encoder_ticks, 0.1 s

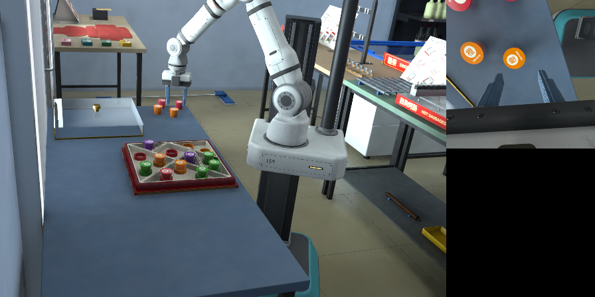R joints 110 26 112 0 42 64, -103 -453 852, 1 1 -100, -10 100 1, 54. Torso joints 415. Base. Camera 1694 -28 1478, -91 -11 -40, -16 98 9
3298,2344,3328,2052,2527,2779,54,415,0,0,2048

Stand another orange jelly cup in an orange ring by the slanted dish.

3315,2365,3296,2048,2534,2765,54,415,0,0,2048
